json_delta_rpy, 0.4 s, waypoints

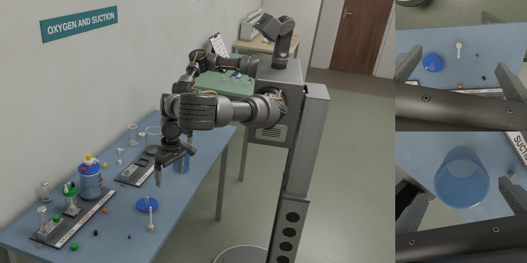R 465 -122 168, 0 0 -100, 78 -63 0, 106. L 390 381 306, 0 0 -100, 43 90 0, 110. Base. Camera 108 1420 1052, 16 -87 -46, -98 -21 6

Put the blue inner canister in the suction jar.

{"right": {"position": {"x": 1.2, "y": -0.5, "z": -19.3}}, "left": {"position": {"x": -0.1, "y": -0.5, "z": 0.2}, "rotation": {"roll": 0.1, "pitch": 0.2, "yaw": -0.5}}, "base": {"forward": 0.1, "left": 0.0, "turn_left": 0.0}}
